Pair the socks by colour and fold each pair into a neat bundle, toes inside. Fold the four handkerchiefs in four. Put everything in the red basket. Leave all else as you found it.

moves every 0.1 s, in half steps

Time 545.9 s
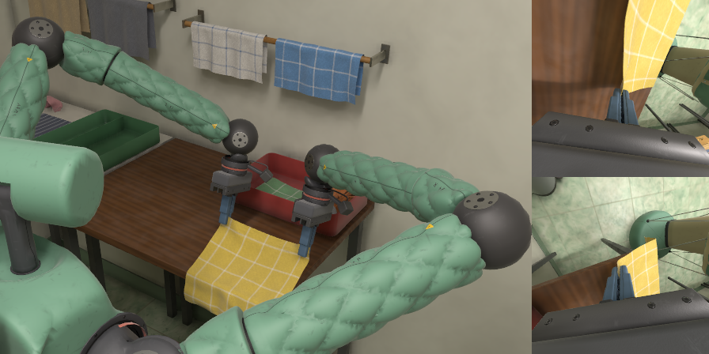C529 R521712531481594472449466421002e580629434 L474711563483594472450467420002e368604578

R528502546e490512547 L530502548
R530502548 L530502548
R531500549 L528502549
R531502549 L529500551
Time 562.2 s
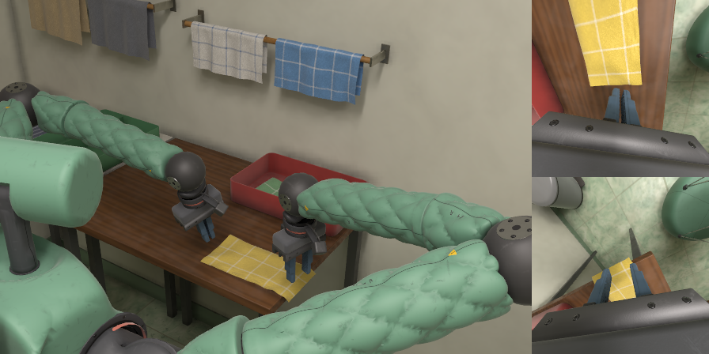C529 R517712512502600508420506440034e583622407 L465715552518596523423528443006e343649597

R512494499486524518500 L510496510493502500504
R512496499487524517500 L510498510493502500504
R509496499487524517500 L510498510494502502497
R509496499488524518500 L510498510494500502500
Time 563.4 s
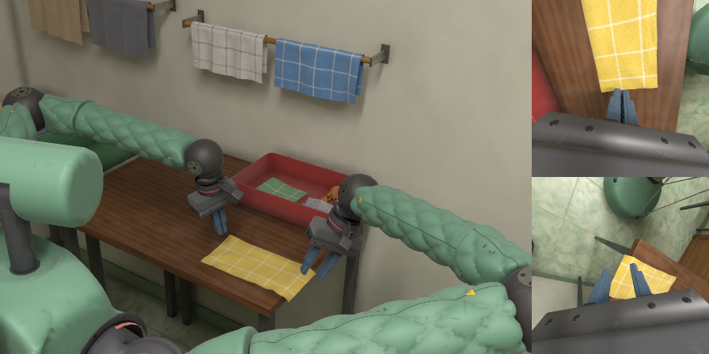C529 R525712513458591498410458486034e589637397 L472715559515598510421518441003e346653597

R508506501502522526500 L508500511498500504500
R507508503502520526500 L508500511498500504500
R507508503500520524500 L508502511498500504500
R507508503500520524500 L508502511497500502500
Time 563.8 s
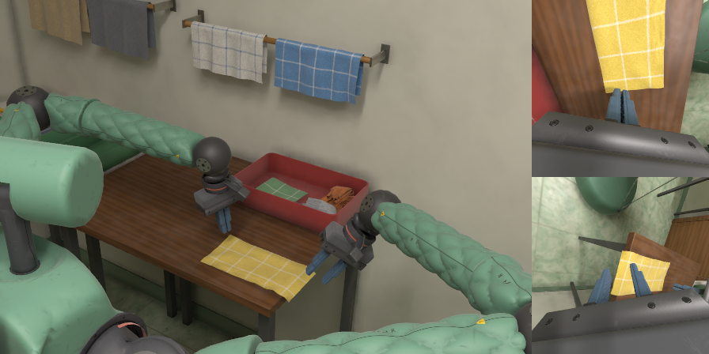C529 R527714513442581506419442499034e591645390 L474716561511599509420514441003e349652598

R507508503500522524500e506534481 L507502510497500502500
R507510503500522524500e505534484 L506500508497500502500
R505510504502522526500e505536484 L506500508498500504500
R504510505502520526500 L506502508
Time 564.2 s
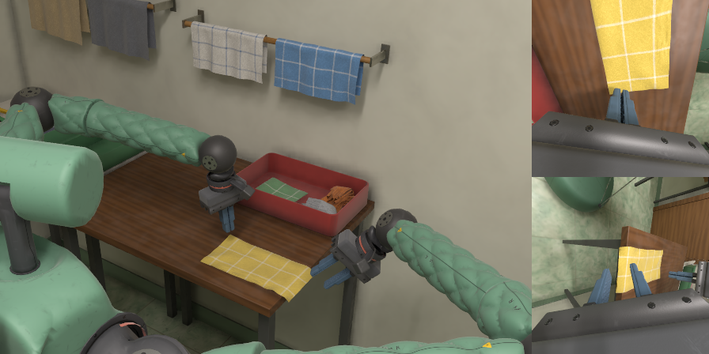C529 R528716514430570516431428511034e592652384 L476717563509599506420511441003e351653598

R502512506502520526500 L506502508498500504500
R500510507502520526500 L505502506
R497508507506518525500 L504502505498500501500
R495508506512514526500 L504504505
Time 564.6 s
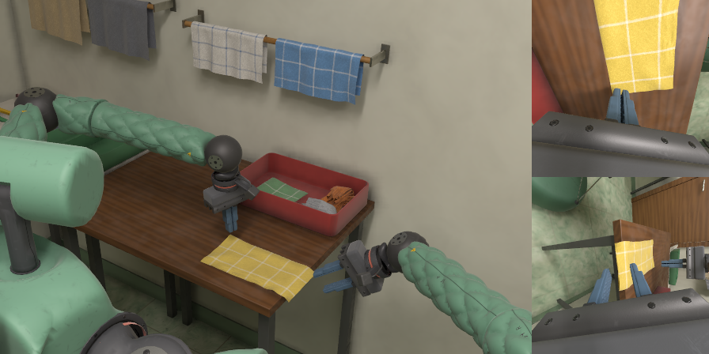C529 R529719516421555527448417518034e592660379 L477718565507600505420509441003e353653598

R495510506514512527500 L502504506
R497512507513512528500 L502504506
R496512508513514528500 L504504505
R496514508514514527500 L504506505
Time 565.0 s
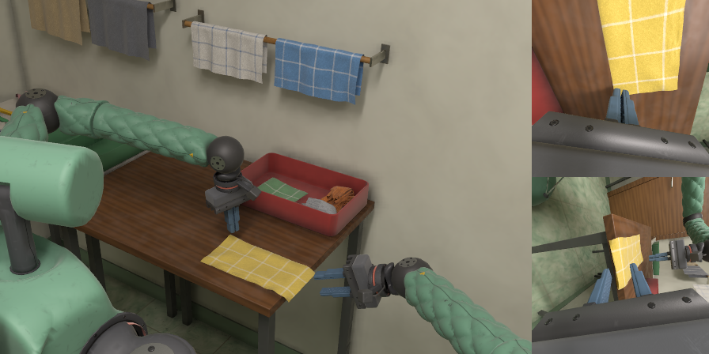C529 R529722517415536539467407513034e593669375 L478719566507600505420509441003e353654598

R496514508516514528500 L502506503
R496514508514512527500 L502506503
R495516506513512528500e502540506 L502506503
R495516506513512528500 L500506503
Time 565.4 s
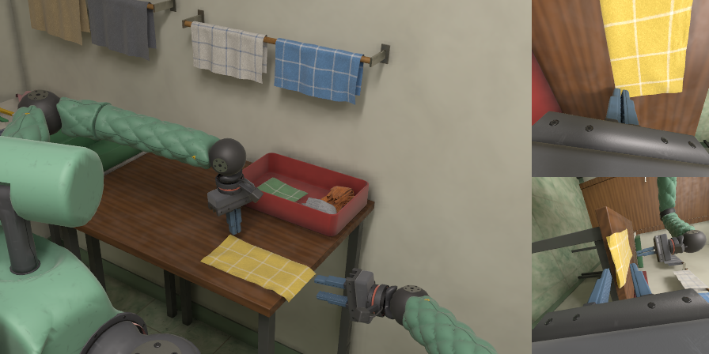C529 R528726519414514549487401506034e593678373 L479721567507600505420509441003e354655598

R495512506511510522500 L500506503
R496508505509508516500
R497504502
L499498498
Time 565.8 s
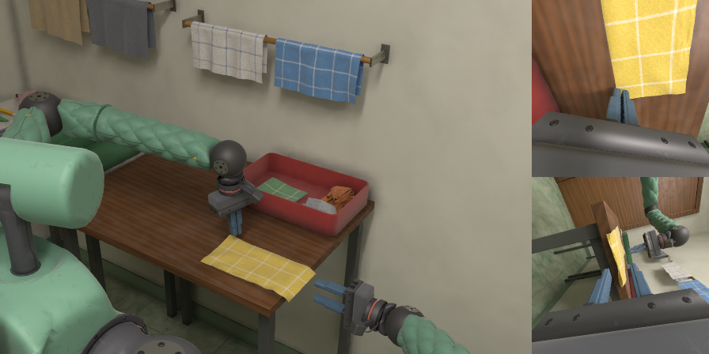C529 R528728520416501555499400500034e592684373 L480722567507600505420509441003e354656599

hold
L497498500
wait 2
L497498500
L497500500
L497504500
